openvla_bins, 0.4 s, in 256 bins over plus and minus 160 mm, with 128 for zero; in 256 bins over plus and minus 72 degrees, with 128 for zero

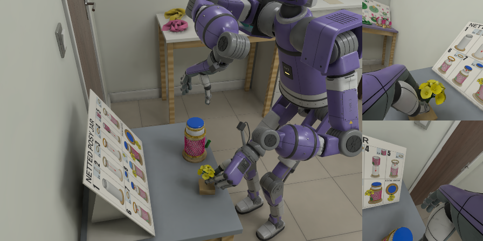R 47 -81 1007, -2 80 59, -77 -40 51, 77, tips 15 1 125, 22 92 126, 4 93 126, -13 93 122. L 90 189 1003, -75 42 51, 21 -59 78, 0, tips 15 -39 125, 16 -54 126, 6 -44 68, -10 -41 61. Camera 1588, 0 -80 -60

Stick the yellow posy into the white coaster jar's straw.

128 128 128 128 128 128 204 128 128 128 128 128 128 128 128 128 128 128 128 128 119 121 128 128 128 0 128 128 128 128 128 128 128 128 128 128 128 128
